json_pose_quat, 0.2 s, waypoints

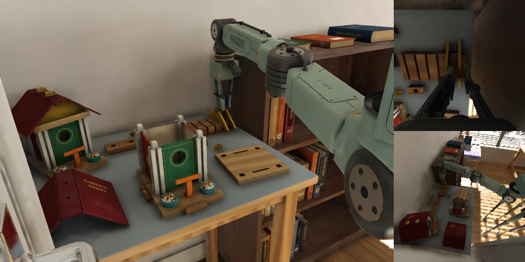R 915 -167 91, 0 0 -100, 0 -100 0, 19. Base. Camera 77 354 432, 82 -40 -41, -45 -89 -4
{"arm": {"position": [0.915, -0.167, 0.091], "rotation": [0.000, 1.000, -0.001, -0.001], "gripper": 0.019}, "base": [0.000, 0.000, 0.000]}

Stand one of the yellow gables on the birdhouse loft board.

{"arm": {"position": [0.916, -0.167, 0.060], "rotation": [0.000, 1.000, 0.000, 0.001]}}
